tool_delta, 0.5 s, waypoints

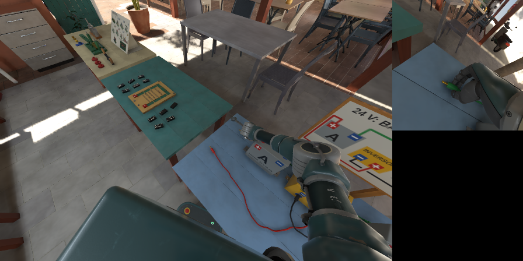R 327 746 473, -2 100 10, 70 -6 72, 12, tips 15 32 125, 24 60 126, 6 58 126, -10 40 66, -22 39 59. Base. Head 22 57. Camera 1522, 0 84 55, 100 0 0

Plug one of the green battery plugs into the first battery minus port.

R500500500500500500488t501516494i499494497m500493496r500500495l501500497 B500500500
